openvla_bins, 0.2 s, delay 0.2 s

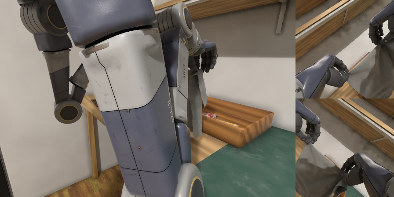R 164 -91 519, 34 68 66, 50 -72 48, 0, tips 16 42 121, 21 57 124, 4 58 124, -13 55 122, -28 56 109. L 59 -131 660, 53 75 39, -79 61 -10, 0, tips 16 -41 122, 21 -54 124, 4 -54 124, -13 -51 122, -27 -53 109. Base. Camera 1070, 1 -96 -27

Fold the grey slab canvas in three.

128 128 128 128 128 128 1 128 128 128 128 128 128 128 128 128 128 128 128 128 128 128 128 128 128 128 128 128 0 128 128 128 128 128 128 128 128 128 128 128 128 128 128 128 128 128 128
